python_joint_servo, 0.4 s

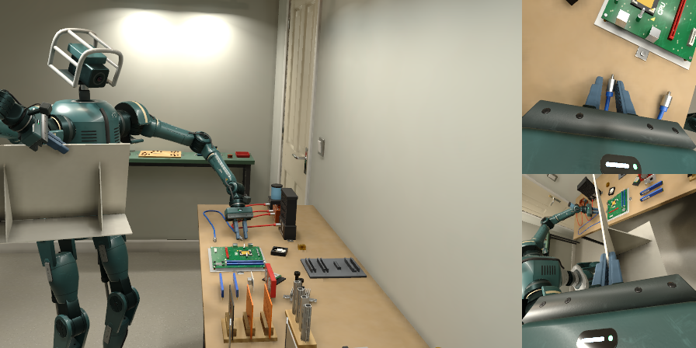R joints 130 70 -119 66 -29 97 -38, 459 -405 466, 12 79 -61, 70 -50 -51, 3. L joints 59 57 -93 71 -70 27 -41, 549 351 16, 46 -35 -82, -60 -80 1, 23. Torso joints 489. Base. Camera 1692 -1263 740, -54 81 -23, 83 56 5
right.servo_j([2.277, 1.222, -2.072, 1.146, -0.507, 1.697, -0.662])
right.gripper.move(0.003)
left.servo_j([1.029, 1.000, -1.617, 1.248, -1.230, 0.466, -0.723])
left.gripper.move(0.023)
torso.move(0.489)
base.move(0.000, 0.000, 0.000)

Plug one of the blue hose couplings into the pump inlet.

right.servo_j([2.276, 1.218, -2.072, 1.141, -0.504, 1.701, -0.658])
right.gripper.move(0.000)
left.servo_j([1.029, 0.998, -1.618, 1.247, -1.230, 0.469, -0.722])
left.gripper.move(0.000)
